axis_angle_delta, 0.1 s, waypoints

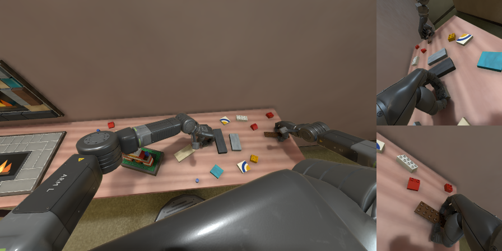R 267 -638 11, 1 0 -100, 91 -41 1, 15, tips 17 25 107, 17 67 108, 6 44 70, -10 40 63, -21 39 57. L 358 -233 22, 1 0 -100, 8 100 0, 26, tips 15 -26 124, 23 -67 125, 7 -67 125, -10 -40 59, -21 -40 54. Base. Head -20 54. Camera 59 -30 663, 55 -20 -81, -34 -94 0

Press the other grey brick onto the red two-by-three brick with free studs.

right position: 0.0 0.0 0.8; gripper: 0.1; thumb: 0.0 0.7 -0.3; index: 0.1 -0.8 -0.3; middle: 0.0 0.0 -0.2; ring: 0.0 0.1 -0.2; little: 0.0 0.1 -0.2
left position: 0.0 0.0 0.0; gripper: 1.2; thumb: 0.2 -2.2 -0.7; index: -0.1 1.1 -0.3; middle: -0.1 0.9 -0.3; ring: 0.0 -0.1 -0.2; little: 0.0 -0.1 -0.1
base: 0.0 0.0 0.0
head: 0.1 -0.2
